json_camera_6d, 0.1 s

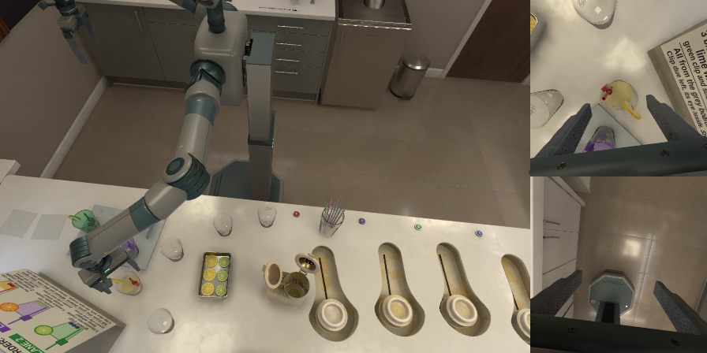R -749 -538 1310, -1 55 83, 9 -83 55, 128. L -486 348 1043, -1 56 83, -72 57 -39, 98. Base. Camera 1202, 1 -55 -83
{"right": {"position": [-0.749, -0.538, 1.310], "rotation": [-0.996, -0.083, 0.042, 0.093, -0.831, 0.549], "gripper": 0.128}, "left": {"position": [-0.486, 0.348, 1.043], "rotation": [0.691, 0.604, -0.396, -0.722, 0.571, -0.390], "gripper": 0.098}, "base": [0.000, 0.000, 0.000]}

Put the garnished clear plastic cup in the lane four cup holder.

{"right": {"position": [-0.749, -0.538, 1.310], "rotation": [-0.996, -0.084, 0.041, 0.092, -0.830, 0.550], "gripper": 0.128}, "left": {"position": [-0.487, 0.352, 1.049], "rotation": [0.691, 0.605, -0.396, -0.723, 0.571, -0.389], "gripper": 0.098}, "base": [0.000, 0.000, 0.000]}
